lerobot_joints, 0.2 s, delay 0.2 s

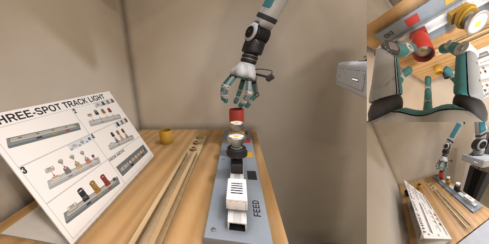R joints 9 13 135 36 19 -66, 497 -22 184, 31 14 -94, 86 37 34, 81, tips 0 -50 146, 46 -14 146, 28 39 146, -28 39 147, -46 -14 146. Torso joints 760. Base. Camera 317 773 318, 45 -86 -25, -89 -44 -8
{"j1.pos": 9.2, "j2.pos": 12.7, "j3.pos": 135.3, "j4.pos": 36.3, "j5.pos": 18.7, "j6.pos": -65.9, "grip.pos": 52, "thumb_x.pos": 0.0, "thumb_y.pos": -50.4, "thumb_z.pos": 146.3, "index_x.pos": 46.0, "index_y.pos": -14.0, "index_z.pos": 145.6, "middle_x.pos": 28.0, "middle_y.pos": 38.9, "middle_z.pos": 146.4, "ring_x.pos": -27.7, "ring_y.pos": 39.0, "ring_z.pos": 146.6, "little_x.pos": -45.6, "little_y.pos": -14.4, "little_z.pos": 145.8, "t1.pos": 759.9, "forward.pos": 0.0, "left.pos": 0.0, "turn_left.pos": 0.0}

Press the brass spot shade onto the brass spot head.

{"j1.pos": 2.9, "j2.pos": 16.5, "j3.pos": 123.3, "j4.pos": 10.6, "j5.pos": 20.7, "j6.pos": -29.2, "grip.pos": 55, "thumb_x.pos": 0.0, "thumb_y.pos": -51.4, "thumb_z.pos": 146.3, "index_x.pos": 48.3, "index_y.pos": -15.7, "index_z.pos": 146.2, "middle_x.pos": 30.0, "middle_y.pos": 41.3, "middle_z.pos": 146.8, "ring_x.pos": -29.5, "ring_y.pos": 41.0, "ring_z.pos": 146.8, "little_x.pos": -48.5, "little_y.pos": -15.4, "little_z.pos": 146.8, "t1.pos": 759.9, "forward.pos": -0.1, "left.pos": -0.1, "turn_left.pos": 0.0}
